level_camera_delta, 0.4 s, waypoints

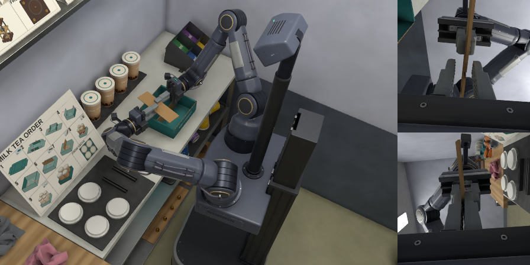R -55 1338 1251, -68 0 -74, 0 100 0, 2. L -63 1340 1209, 68 0 73, 0 -100 0, 22. Base. Camera 1564, 7 77 63, 100 -9 0

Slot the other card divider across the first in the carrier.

R522512536514500486498 L466505464489505518540 B500500500
